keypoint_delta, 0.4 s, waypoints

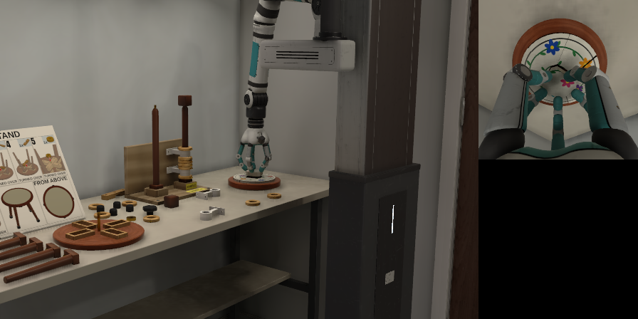R 62 443 2330, 0 100 0, -74 0 68, 44, tips 0 -30 145, 27 -9 146, 19 27 146, -16 22 145, -27 -9 146. Camera 1260, 0 17 98, 100 -1 0

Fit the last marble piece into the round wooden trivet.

R500507499489501511510501490t500506497i487504494m494489496r507492496l512504494
